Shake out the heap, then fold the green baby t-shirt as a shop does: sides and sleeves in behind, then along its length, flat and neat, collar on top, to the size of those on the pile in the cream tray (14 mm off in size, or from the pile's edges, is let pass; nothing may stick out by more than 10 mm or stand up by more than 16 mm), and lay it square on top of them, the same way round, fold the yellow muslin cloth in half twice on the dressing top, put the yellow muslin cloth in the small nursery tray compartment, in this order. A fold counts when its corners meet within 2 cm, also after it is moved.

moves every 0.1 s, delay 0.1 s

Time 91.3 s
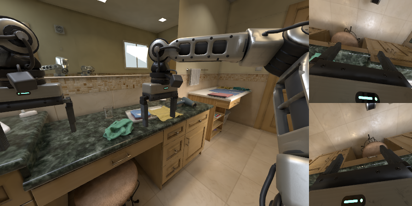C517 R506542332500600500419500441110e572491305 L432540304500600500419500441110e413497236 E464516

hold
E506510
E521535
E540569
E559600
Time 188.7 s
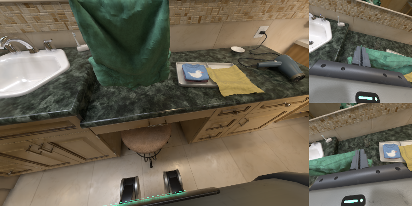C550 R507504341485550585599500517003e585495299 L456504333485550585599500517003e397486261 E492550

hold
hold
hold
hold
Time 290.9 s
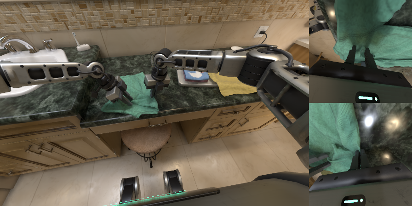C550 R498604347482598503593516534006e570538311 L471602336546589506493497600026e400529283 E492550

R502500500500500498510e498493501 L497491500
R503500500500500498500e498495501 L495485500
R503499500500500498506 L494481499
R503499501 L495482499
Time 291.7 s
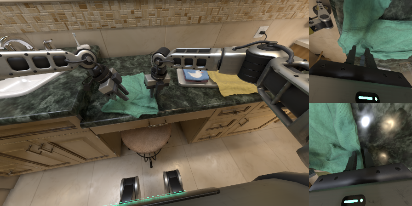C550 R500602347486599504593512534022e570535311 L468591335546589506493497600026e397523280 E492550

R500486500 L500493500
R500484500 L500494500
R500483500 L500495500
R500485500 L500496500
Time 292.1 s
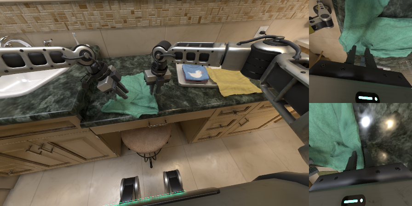C550 R500596347486599504593512534022e571532311 L468588335546589506493497600026e397522280 E492550

R500488500 L500496500
R500490500 L500497500
R500492501 L499498501501501500500
R501493502 L498498501502503501500
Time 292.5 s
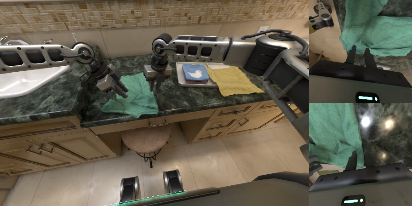C550 R500591348486599504593512534022e571530311 L468587335546589506494496600026e396522279 E492550

R502494502501501500500 L497498501503505502500
R503494502502501499500 L496498501503506503500
R504494503502500499500 L495498500504507504500
R504494504502500499500 L495498501505508504500
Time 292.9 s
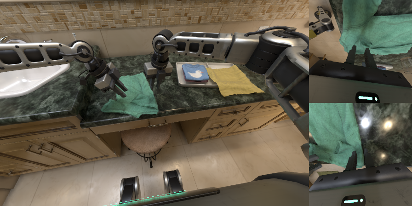C550 R501588348487599506593511534022e572529311 L467586336543590507503491600026e396521279 E492550

R504494504502501500500 L494499501505510504500
R505495504503501500500 L493499501505511505500
R505495505503501499503 L493499501506512506500
R506495505503501499500 L493499501506513506500
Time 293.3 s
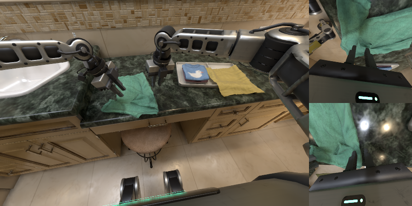C550 R503586350487599510594509533024e573527311 L464586336537592508519484597026e396520279 E492550

R506495506504501499500 L491499502506514506500
R506495506504501499500 L491499502506514506500
R506495505503501499500 L491499502506515507500
R507496506504501499500 L491500501505515507500
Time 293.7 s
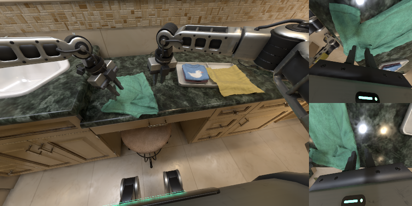C550 R506584353489598515595506532025e575526310 L460585337530595509541479589026e397519279 E492550

R507496506504501499500 L491499501505516507500
R507496506504501499500 L490499501506516508500
R507496506504501499503 L490499502506516508503
R507496506504501499500 L490500502504517508500
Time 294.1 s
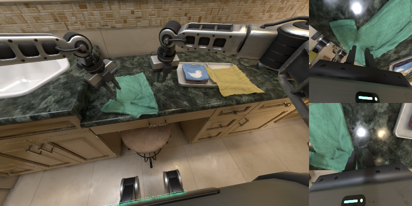C550 R509582355491597521595502531028e577524310 L456585338522597511563478574029e397517279 E492550

R506496507504501499500 L490500502504517508500
R507496507504501499500 L491499501504516507500
R507497506504501500500 L491499501503516507500
R506497506504501500500 L491499502503516508500
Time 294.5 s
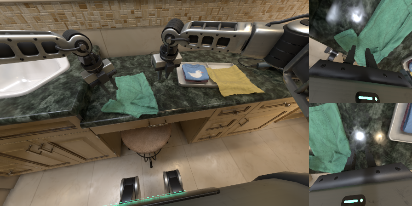C550 R512580358492596527596500530028e580523309 L452585338514598511582482555029e397516279 E492550

R506497505503501499500 L491499502503515508500
R506497505503501499500 L492499501502514507500
R506497505503501499500 L492499501501514506500
R505497505503501499500 L492500501501513506500
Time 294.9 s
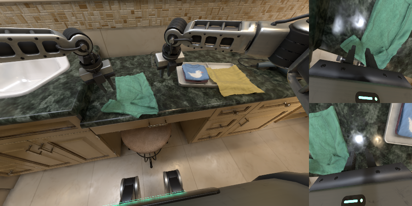C550 R514579360493595532596497528028e581523308 L448584339506599512593490535029e398515279 E492550

R505497505503501499500 L493500501501512506500e502494500
R504497504503501500500 L494500501501511505500
R504498503502501500503 L495499501501509504500
R503498503502500500500 L495499501501507504500
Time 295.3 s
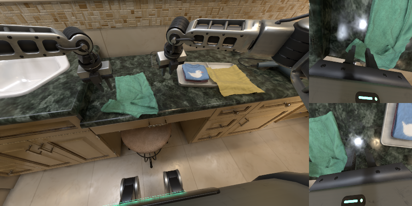C550 R516578362495593536596495527031e582522308 L445584339500599513598497519029e398514279 E492550

R503498503 L496499501500506503500
R502499501501500500500 L498500500500504502500
hold
hold
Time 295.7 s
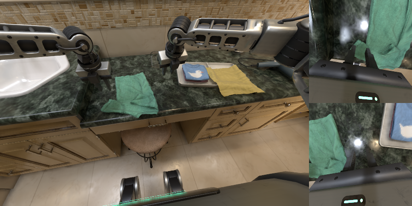C550 R517577363495593537596495527031e583522307 L444584339498599514599500513029e398513280 E492550

hold
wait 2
L498503498499504500500
L496507495498508500500
L495510493498511501500
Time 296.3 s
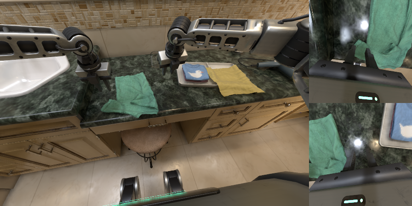C550 R517577363495593537596495527031e583522307 L444585338499599513600500508029e398514279 E492550

L494510492498513501500
L493511491497514500500
L492513490497515500500
L493514490497515500500
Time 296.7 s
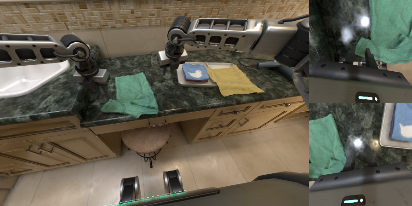C550 R517577363495593537596495527031e583522307 L441590335500600509599501487029e395517277 E492550

L493513491498514500500
L493513492498513500500
L494512493498511500500
L496511495498508500500
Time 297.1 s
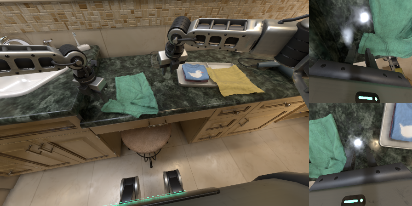C550 R517577363495593537596495527031e583522307 L438596331501600506595500468029e392520275 E492550

L498511496499505500500
L499510498
L500509500500501500500
L500509500
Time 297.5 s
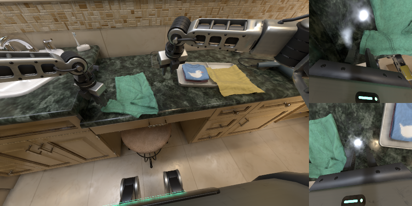C550 R517577363495593537596495527031e583522307 L437600330502600505593500463029e392522275 E492550

L500509500
L500509500
L500508501
L500507500
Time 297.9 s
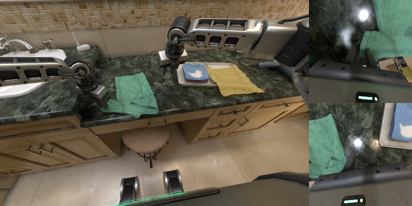C550 R517577363495593537596495527031e583522307 L437604330502600505593500463029e393524276 E492550

L500506500
L500505500
L500503500
hold
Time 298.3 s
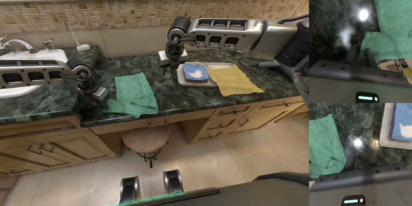C550 R517577363495593537596495527031e583522307 L437605330502600505593500463029e393525276 E492550

hold
hold
L500502500500500500495
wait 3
L499502500500500500494
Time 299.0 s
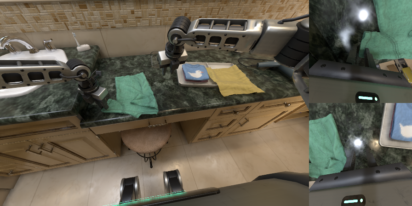C550 R517577363495593537596495527031e583522307 L437605330502600505593500463024e393525276 E492550

hold
hold
hold
L499502500500500501494
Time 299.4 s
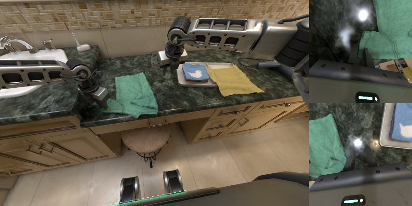C550 R517577363495593537596495527031e583522307 L437605330502600505593500463018e393525276 E492550

hold
hold
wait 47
L499502500500500500494
L499502500500500500494
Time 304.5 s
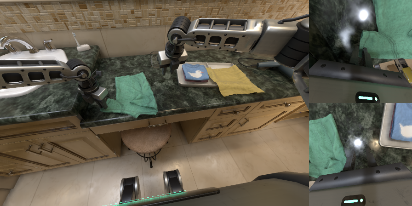C550 R517577363495593537596495527031e583522307 L437605330502600505593500463007e393525276 E492550

hold
L500502500500499500505
L500502500500499500495
hold
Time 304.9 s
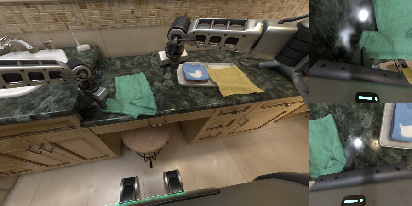C550 R517577363495593537596495527031e583522307 L437605330502600505593500464002e393525276 E492550

hold
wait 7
R507499502500500501500 L500498499500499501500
R514498503500500503500 L500495499500497502500
R520498503499499504500 L500491499501496503500e502490501
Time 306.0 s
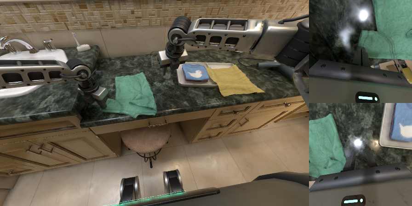C550 R519577363494593537596496527031e586522306 L437605330501600505594501465002e393524276 E492550

R522497502499499504500 L501489499501495504500
R523497503499499505500 L501487499500494504500
R524497503499499505500e522500487 L502487499500493503500
R525497504500499505500e522500486 L503484501501491503500
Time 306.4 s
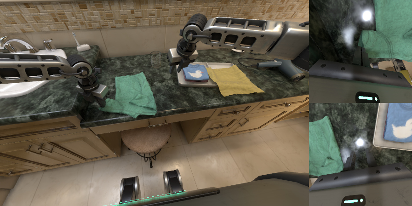C550 R528576364487593536596503528031e595523301 L438600330495600505596506473002e394520277 E492550

R525496504500499506500 L505482501501489504500
R525497504499499506500 L509480502501487505500
R525497504499499505500 L512479502501486505500
R520497503499499504500 L513480503501486504500
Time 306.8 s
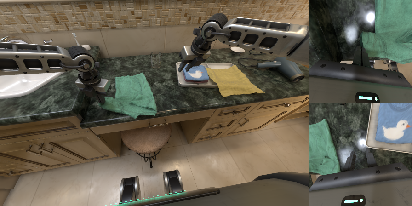C550 R539575366478591535595511529031e603525295 L441593330489599506599512489002e398515280 E492550

R514498501500499503500 L513482503502486504500
R507499501 L515485503502486504500
L517487503502487505500
L518488505503488505500
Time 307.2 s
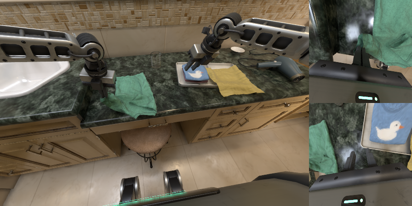C550 R544574367475590534594515530031e606525293 L447585331481598505598518510002e405511284 E492550

L519488506503488505500
L520490506503489504500
L521492506503489504500
L521494506503489504500
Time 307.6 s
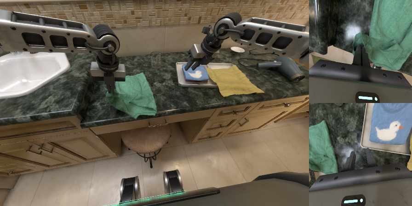C550 R544574367475590534594515530031e605525293 L455581334474596506593524528002e416509289 E492550

L521496506504489504500
L521500506504490504500
L521503506504490504500
L521505506505490503500
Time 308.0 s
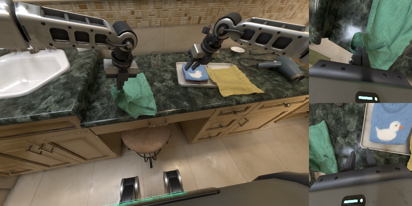C550 R544574367475591534594514530031e606525293 L464579336467594506586527543002e427509293 E492550

L522507506505490503500
L521509506505490503500
L520511505505491502500
L518511505504492502500
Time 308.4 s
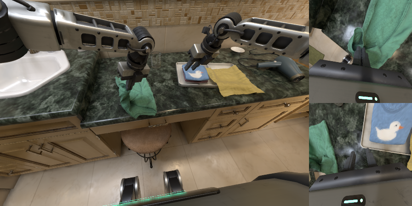C550 R544574367475591534594515530031e605525293 L473583339462592507577527557002e438512296 E492550

L516511504504492502500
L514512503504493501500
L512513503504495501500
L510515503503495501500
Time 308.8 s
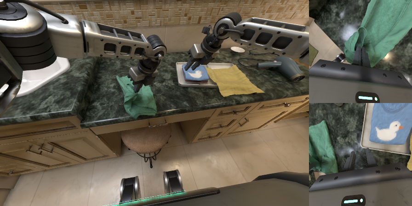C550 R544574367475591534594515530031e605525293 L480588340459591508570525567002e447516297 E492550

L510517503503495500500
L509517503503496500500
L508516502503496500500
L506514502503497500500
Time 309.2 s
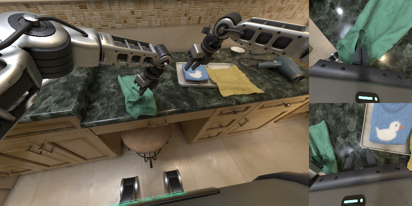C550 R544574367475591534594515530031e606525293 L484595342458590509565523572002e452522297 E492550

L504511502503498500500
L503506500
L502502500500499500500
hold
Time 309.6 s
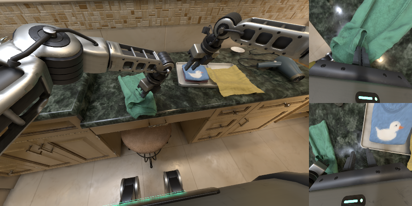C550 R544574367475590534594515530031e606525293 L486599342457590511563521575002e454524297 E492550

hold
L502500499
L504501499
L506501499
